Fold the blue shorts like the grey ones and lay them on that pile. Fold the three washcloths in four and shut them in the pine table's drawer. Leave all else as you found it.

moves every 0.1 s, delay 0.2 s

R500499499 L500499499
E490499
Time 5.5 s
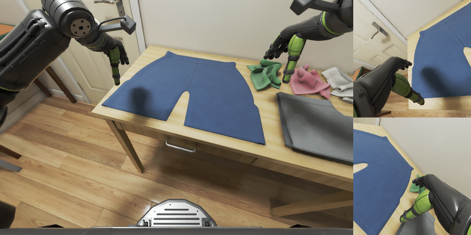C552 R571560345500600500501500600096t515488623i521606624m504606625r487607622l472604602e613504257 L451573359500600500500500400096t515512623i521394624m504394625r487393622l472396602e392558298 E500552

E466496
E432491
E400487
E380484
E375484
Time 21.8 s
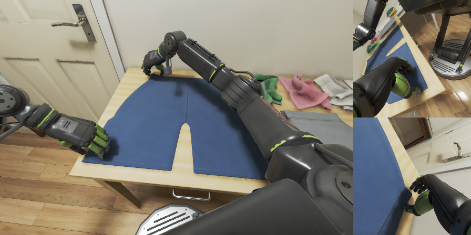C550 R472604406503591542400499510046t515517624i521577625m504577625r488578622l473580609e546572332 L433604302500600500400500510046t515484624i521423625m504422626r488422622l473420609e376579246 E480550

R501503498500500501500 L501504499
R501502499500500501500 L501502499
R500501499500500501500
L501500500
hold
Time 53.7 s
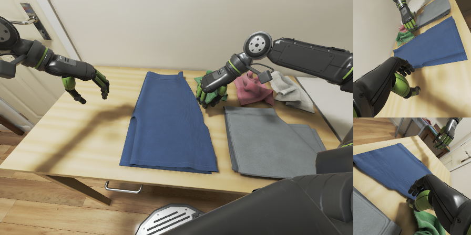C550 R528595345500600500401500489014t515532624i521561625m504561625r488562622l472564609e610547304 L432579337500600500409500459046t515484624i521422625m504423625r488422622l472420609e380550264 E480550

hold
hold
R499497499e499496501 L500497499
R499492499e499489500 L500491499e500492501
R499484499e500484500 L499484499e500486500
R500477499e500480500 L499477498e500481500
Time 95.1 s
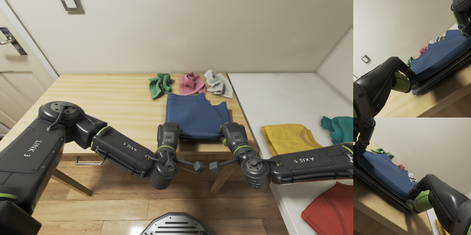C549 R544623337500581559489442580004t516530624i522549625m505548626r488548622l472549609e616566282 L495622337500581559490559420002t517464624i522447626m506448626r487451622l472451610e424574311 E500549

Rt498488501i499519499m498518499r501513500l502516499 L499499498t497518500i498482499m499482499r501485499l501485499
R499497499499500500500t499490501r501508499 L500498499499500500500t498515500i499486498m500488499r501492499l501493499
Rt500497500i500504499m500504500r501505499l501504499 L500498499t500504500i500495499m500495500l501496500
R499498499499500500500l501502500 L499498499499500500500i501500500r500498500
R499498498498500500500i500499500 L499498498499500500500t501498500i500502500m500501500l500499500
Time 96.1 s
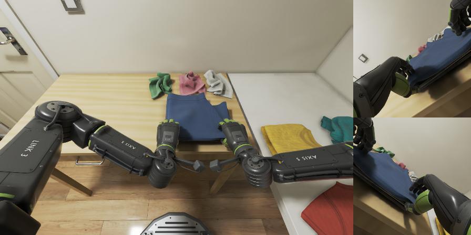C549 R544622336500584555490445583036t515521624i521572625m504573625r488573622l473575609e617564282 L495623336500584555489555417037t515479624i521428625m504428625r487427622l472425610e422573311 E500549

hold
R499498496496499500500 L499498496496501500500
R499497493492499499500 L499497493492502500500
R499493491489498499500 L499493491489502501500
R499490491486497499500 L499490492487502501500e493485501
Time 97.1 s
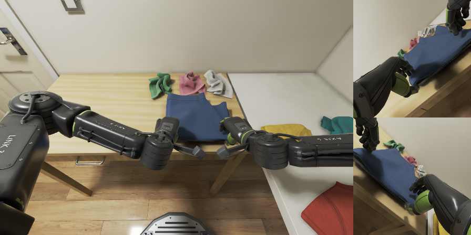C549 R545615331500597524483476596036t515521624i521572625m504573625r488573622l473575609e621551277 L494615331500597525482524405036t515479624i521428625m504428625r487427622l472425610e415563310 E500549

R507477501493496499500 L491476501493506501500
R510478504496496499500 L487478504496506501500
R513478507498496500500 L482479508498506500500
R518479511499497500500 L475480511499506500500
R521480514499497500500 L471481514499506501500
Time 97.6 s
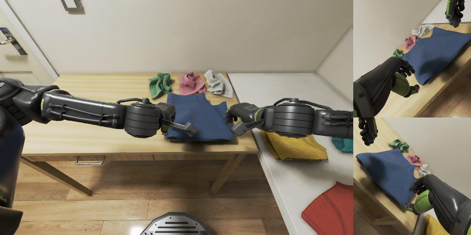C549 R549603332500599513475488596036t515521624i521572625m504573625r488573622l473575609e623543271 L489603332500599512473512405036t515479624i521428625m504428625r487427622l472425610e407554308 E500549

R524480518499496499500 L467481518498505501500e467487476
R527481520499496499500 L464481520498505500500e468486473
R527483521499497499500 L463483521499505500500
R526485520499497499500 L464485520499505501500
R521488516 L471488516500504501500
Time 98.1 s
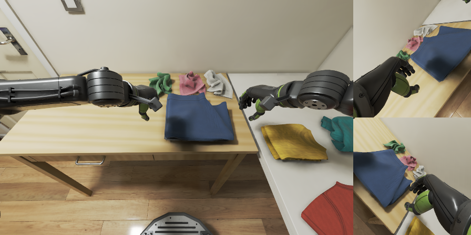C549 R562593341500600510469491595036t515521624i521572625m504573625r488573622l473575609e627542262 L473593341500600510463509408036t515479624i521428625m504428625r487427622l472425610e390547296 E500549

R515492512500498500500 L479492512500503500500
R508495506 L489496506
R503498501 L496498501
hold
hold
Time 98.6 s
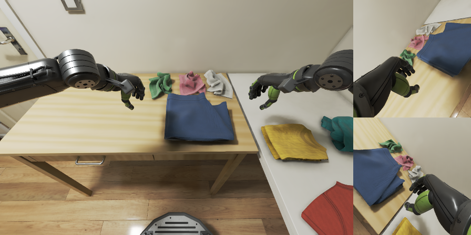C549 R571589348499600509466492594036t515521624i521572625m504573625r488573622l473575609e627542261 L461589348500600509457508410036t515479624i521428625m504428625r487427622l472425610e382546287 E500549

hold
hold
hold
L500500499
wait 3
B501502499
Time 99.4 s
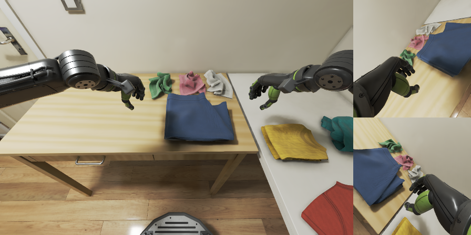C549 R571589348500600509466492594036t515521624i521572625m504573625r488573622l473575609e627542261 L461589348500600509458508410036t515479624i521428625m504428625r487427622l472425610e382546287 E500549

B504510494
B508520488
B513531482
B517540478
B521548473
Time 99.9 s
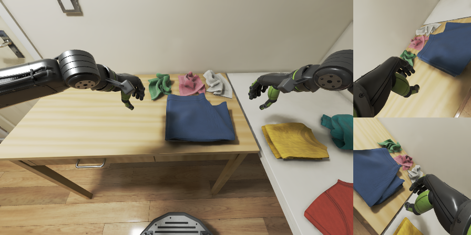C549 R570589348499600509466491594036t515521624i521572625m504573625r488573622l473575609e627542262 L461589348500600509457508410036t515479624i521428625m504428625r487427622l472425610e381547286 E500549

B524554469
B526558467
B526559466
B526559465
B526558466
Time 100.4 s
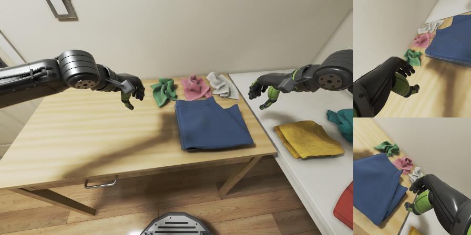C549 R571589348500600509466492594036t515521624i521572625m504573625r488573622l473575609e630542262 L461589348500600509458508410036t515479624i521428625m504428625r487427622l472425610e384547284 E500549

B524555469
B521549472
B518541476
B515533481
B510523486
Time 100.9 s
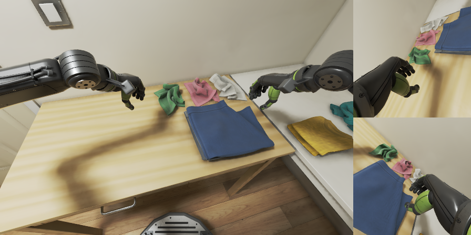C549 R571589348500600509466492594036t515521624i521572625m504573625r488573622l473575609e631542261 L462590348501600509458508410036t515479624i521428625m504428625r487427622l472425610e385546285 E500549

B505513492
hold
hold
hold
hold
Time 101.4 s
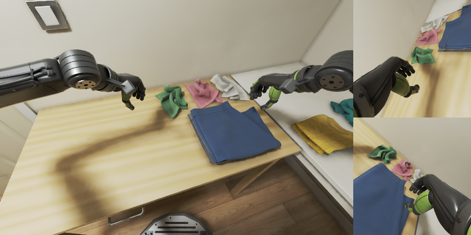C549 R572589347500600509466492594036t515521624i521572625m504573625r488573622l473575609e628542260 L462589347500600509458508410036t515479624i521428625m504428625r487427622l472425610e383546287 E500549

hold
hold
hold
hold
hold
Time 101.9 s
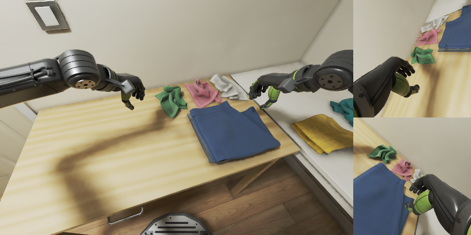C549 R571589348500600509466492594036t515521624i521572625m504573625r488573622l473575609e627542261 L461589348500600509458508410036t515479624i521428625m504428625r487427622l472425610e382546287 E500549

hold
R489499503t500499500i500501500r500501500l500501500 L501499507501502501500t500501500i500499500m500499500r500499500l500499500
R477499507499501500500 L502500516502504502500
R467501512 L504502525503507503500
R461501514499502500500 L505503530504508503500
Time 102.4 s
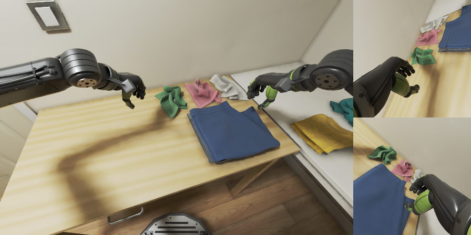C549 R568589349500600509466492594037t515521624i521573625m504573625r488574622l473575609e627541263 L462589350499600510456509411037t515479624i521427625m504427625r487427622l472425610e382547288 E500549

R459502514499502500500e476485537 L505503530505508504500
R459502513499502500500 L505504529505509504500
R460503512499502500500 L506506528505509504500
R462504512499502500500 L506508528505509503500
R464505512499502500500 L506508527505509503500e516502513
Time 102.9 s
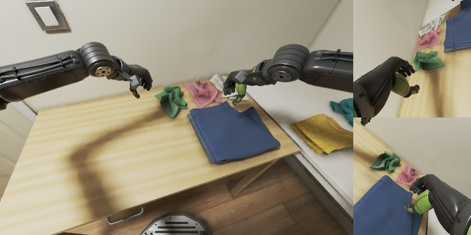C549 R547591356500600506469494595038t515520624i521573625m504573625r488574622l473575609e616534280 L465592367494598517442511420038t515480624i521427625m504427625r487426622l472425610e389548295 E500549

R465506512499502500500e470495527 L505509526504508504500
R466507511499502501500e469495526 L505510525505508504500
R466506511499502501500 L506510525505509504500
R468510509499502500500 L506513523505509504500
R469509509499502500500 L506512522505508504500
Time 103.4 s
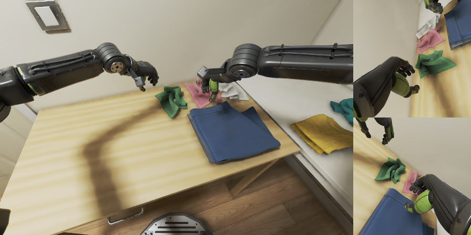C549 R528595363500600503473497596038t515520624i521573625m504573625r488574622l473575609e600532296 L468598382491596526428512431038t515480624i521427625m504427625r487426622l472425610e398549301 E500549

R470509508499502500500 L505513521505508504500
R471510508499502500500 L505513521505509503500
R473511508499502500500 L505514520505509504500
R474512507499502500500e470506513 L506514519505508504500
R474515506500502500500 L506515518504507503500
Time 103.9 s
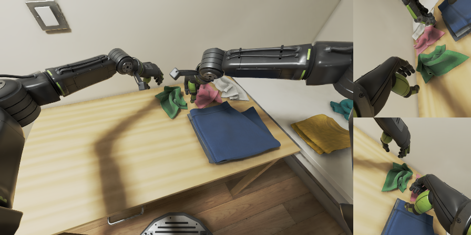C549 R510601369500600500477500597038t515520624i521573625m504573625r488574622l473575609e581535308 L471606396489592537416511446038t515480624i521427625m504427625r487426622l472425610e409556308 E500549

R475519505 L505517518504506503500
R477524505500502500500 L505521517505506503500
R479528505 L506524515504506502500
R481530504501501500500 L505523513504505502500
R484528503501501501500e479518505 L504521511504504502500
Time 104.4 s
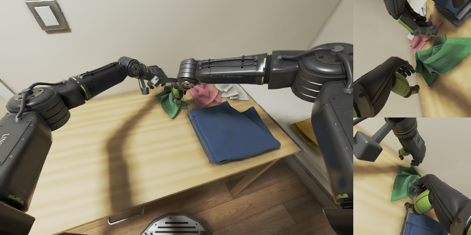C549 R498611372500600499480501598038t515520624i521573625m504573625r488574622l473575609e569540312 L474616406489589544410510457038t515480624i521427625m504427625r487426622l472425610e418563311 E500549

R489521501 L503516507503503502500
R492514500501501500500 L503511504502502501500
R496508499 L502505501502501501500
hold
hold
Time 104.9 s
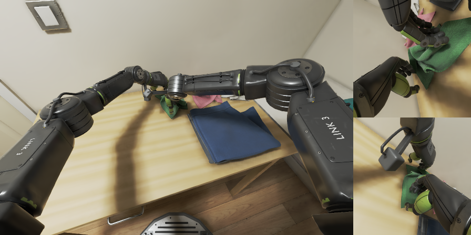C549 R491624374500600500482500598038t515520624i521573625m504573625r488574622l473575609e560549315 L475625411490587548408510463038t515480624i521427625m504427625r487426622l472425610e429571312 E500549

hold
hold
hold
R502498499 L501497498
hold
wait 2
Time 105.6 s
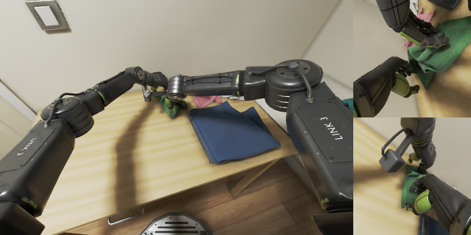C549 R491624374500600500482500598038t515520624i521573625m504573625r488574622l473575609e559549315 L476625411489586549408510463038t515480624i521427625m504427625r487426622l472425610e430572312 E500549

R501501499 L500500498
R501504499 L500502498
R501507500 L501505497
R501508500 L502506497
R501508499 L501506498
R501508500 L501506498
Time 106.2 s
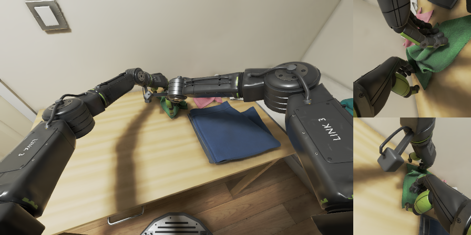C549 R491627374500600500482500598038t515520624i521573625m504573625r488574622l473575609e559550315 L476627411489586549408509463038t515480624i521427625m504427625r487426622l472425610e430573312 E500549

R501508500500500501500 L501506497500501500500
R501507499 L502505497
R501505499 L501504498
R501503500 L501502498
R500501499m500501500
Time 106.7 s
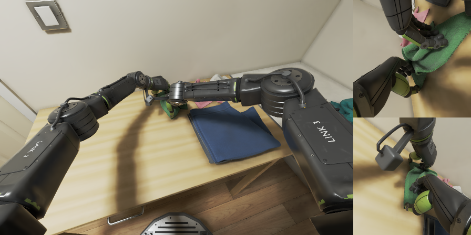C549 R492631375499600500482500598038t515520624i521573625m504573625r488574622l473575609e559554315 L476632411490587549407510464038t515480624i521427625m504427625r487426622l472425610e432575312 E500549

hold
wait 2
R500500499 L500499498
R500501499 L500500499
R501502499 L500501500
L500502500
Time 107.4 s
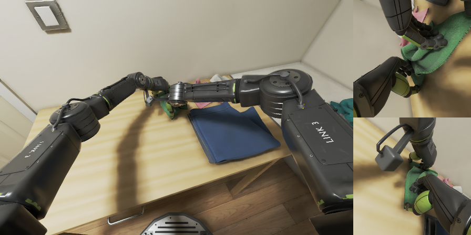C549 R491632375500600500482500598038t515520624i521573625m504573625r488574622l473575609e559555315 L476632411490586549407510464038t515480624i521427625m504427625r487426622l472425610e432576312 E500549

R501501499499500500500 L500502499
R500502499 L499502499
hold
R501503499m499501501
Lt501501500
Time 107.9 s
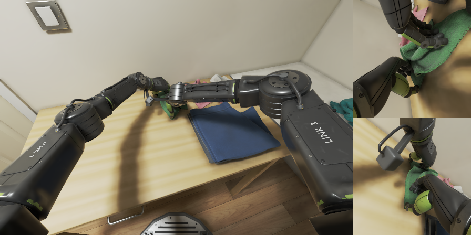C549 R491632375500600500482500598038t515520624i521573625m504573625r488574622l473575609e558555316 L476633412490586549407510464037t514479624i521427625m504427625r487426622l472425610e435576312 E500549

hold
Rm500502502 Lt502501500
Lt502501501i500499500
hold
Rt500505500i500496500m500496500r500495500l500496500 L500502499t501496500i500504500m500505500r500505500l500504500
R500503500m500495500 L501502499t501495500
R500503501i500496500r500495500l500496500 L502502500t501495500i500504500m500505500r500505500l500504500
R500503501t500504500i500496500m500496500r500495500l500495500 L503501500t501496500i500505500m500505500r500505500l500505500
Ri500496500m500496500r500495500l500495500 L503501499t502495500i500504500m500505500r500505500l500505500
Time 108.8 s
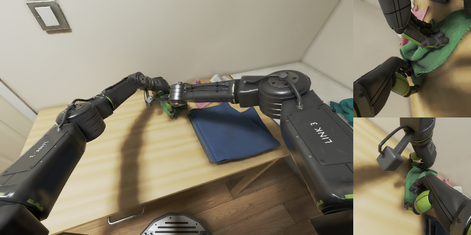C549 R491632376500600500482499598031t515524624i521570625m504570625r488570622l472572609e558555316 L476633412489586549407510464033t514477624i521429625m504431625r487430622l472428610e436576312 E500549

R501503500t500504500i500496500m500496501r500495500l500495500 L502501499i500504500m500505500r500505500l500506500
R500503501t500504500i500496500r500495500l500495500 L502501499t502495500i500504500m500505500r500505500l500506500
Rt500504500i500496500m500497501r500495500l500494500 L502502499t501495500i500504500m500505500r500505500l501506500
R501503500t500504500i500496500m500496501r500495500l500494500 L502502499t501495500i500504500m500505500r500505500l501506500
R501503501t500504500i500495500r500494500l500494500 L502501499t501495500i500504500m500505500r500505500l500506500
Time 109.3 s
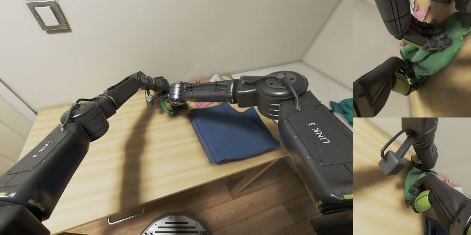C549 R491632377500600500482500598020t515529624i521564625m504564625r488563622l472565609e557556316 L478633413490586549407510464020t514472624i521435625m504438625r487437622l472436610e439576313 E500549

R500503501t500504500i500495500m500496501r500494500l500494500 L502502499t501495500i500504500m500505500r500505500l500506500
R500503501t500505500i500495500m500496501r500494500l500494500 L502502499t501495500i500504500m500505500r500505500l500506500
R501503500t500505500i500495500m500496501r500494500l501494500 L501502499t501495500i501504500m500505500r500505500l500506500
R501503500t500505500i500495500m500496501r500494500l501494500 L501502499t501494500i501504501m500506500r500506500l500506499
R501503500t499506500i500494500m500496501r500494499 L501502499t501494499i500504500m500506499r500506500
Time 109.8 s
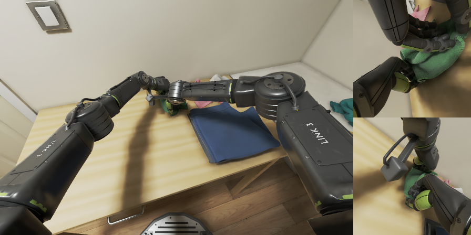C549 R491632379500600500482500598008t515534625i521557625m504557625r488554622l472555610e556556316 L479633414490586549407510464006t514465625i520442625m504446626r487445622l472445610e442576313 E500549

Rt499506499i500494499m500495500 Lt500497499i500505500m500506499
R500504499t500508499i500493498m500495500 Li500506500
Rm500495500 Lt501488497i500504499m501505498
Rt501510497i500493498m500499500 Lt503473491i499510495m501508496
Rt503525490i499486495m500497498 L499502497t505460482i499516491m502512493
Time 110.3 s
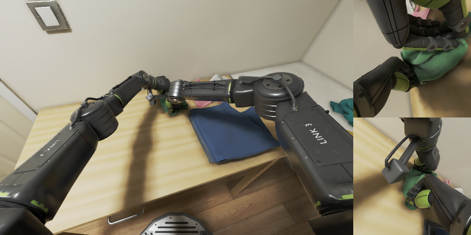C549 R491632380500600500482500598000t515538625i521553626m504550625r488547621l473549610e556557316 L480633414490586549407510464003t514466626i521447626m503450627r487453622l472451609e445575313 E500549

Rt505536482i497479491m501494496 Lt506457478i498519489m502513492
R501503498t506536480i496477489m501493496 Lt506460479i500521490
hold
Rt506529483i496483491
Lm502513493
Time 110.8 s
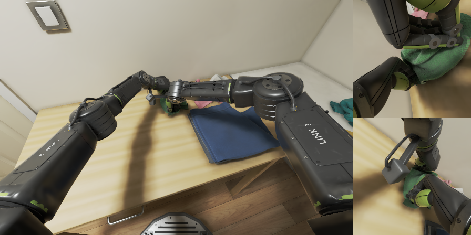C549 R491633379500600500482500598000t514548622i522547624m504548624r488547621l473549610e556557315 L480633414490586550407510463000t516461625i521446626m503451626r487453622l472451609e444575313 E500549

R501499498 L498498496499499501500
R501494497500499500500 L496493494498498501500
R501488497 L494487492498497500500
R501481497500498499500 L492480489499497500500
R501478496500497499500 L490478486499496500500
R502479496501497500500 L489479485498495498500
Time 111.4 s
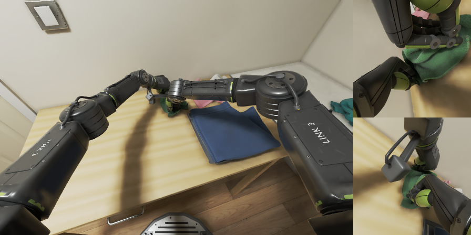C549 R491630378500600500481500598000t514550622i522547624m504549624r488547621l473549610e557555315 L478630412488587547408509461000t516460625i522445626m503452626r487453622l472451609e436574312 E500549

R504482496500496501500 L488481485497494497500
R505483497500495500500 L488481486496494496500
R506483498500495500500t502503499i498498499m500499500r500504500l500503500e509489498 L488483485496493496500
R507484497500496500500 L486483484497493496500
R508485497500496500500t503510496i498494497m500497499 L486485484497494496500e479488494
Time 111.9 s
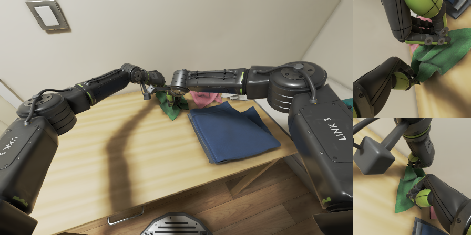C549 R492620377500600500474500597000t514550622i522547624m504549624r488547621l473549610e562549315 L472620405487590543413510452000t516461625i522446626m503452626r487453622l472451609e419567310 E500549

R508487497500496500500t502506497i500495498m500498499 L487486486497494496500
R508489498500496500500t501501498i500498499m499500500 L490489488497495497500
R506492498t501496500i501501501m499501501 L493492490498497498500
R504496498500499500500t500497500 L496496493499498499500
R502498499
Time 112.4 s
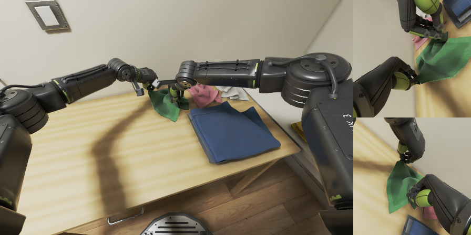C549 R496613376501600500467500594000t513548622i522549625m503549625r488550621l473552610e568545314 L465613398489593536420513442000t516460625i522446626m503452626r487453622l472451609e407561306 E500549

Rt500498500m500502501
L501498499
hold
Rt500498500
Ri501501500
Rt500498500 L501499499
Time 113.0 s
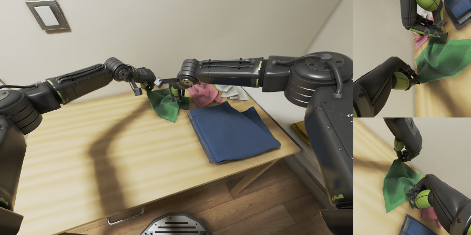C549 R497612376501600500466500594000t513546621i523550625m503551626r488550621l473552610e569544313 L463612396489593535421513440000t516460625i522446626m503452626r487453622l472451609e405561305 E500549

Ri501502501
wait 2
R499500495500499501500t499499501i500499500m499501500r500501501l500501500
R498501492501498501500t499491502i500506501m498507501r499508501l499507501
R497503490502497501500t499478503i501517502m499518502r499518501l498517501
R497505488502497500500t500473502i500525501m499523501r500521500l500522500
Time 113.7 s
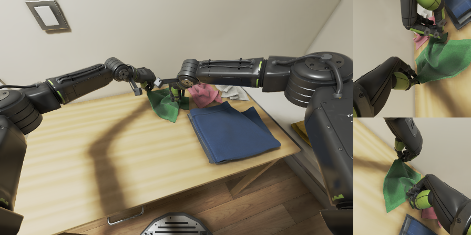C549 R497613376500600500465500594000t513545621i524552626m502552626r488551621l473553610e569544313 L463612396489593535421513440000t516460625i522446626m503452626r487453622l472451609e405561305 E500549

R497506489501497500500i499521500m501514499r501513499l501514499
R496506491501497501500t501490500i499513498m502509498r501510499l501508499
R497507494501497501500t501497500i498505498l501505499
R498507497e497504501
R498508498t501500500m501501500e496504501
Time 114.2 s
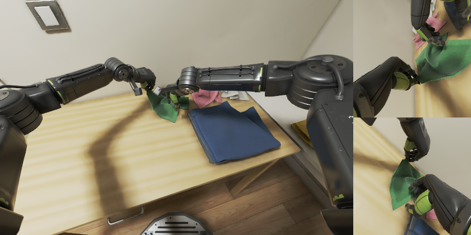C549 R494616371499600503460497592043t513517624i523575627m502574626r488573621l472575610e571546313 L463612396489593535421513440000t516460625i522446626m503452626r487453622l472451609e405561305 E500549

R497509498l500501500e496505501
R498511498 L501498499
R499511498t501501501i499499500m500499500
R500511499
R500510499
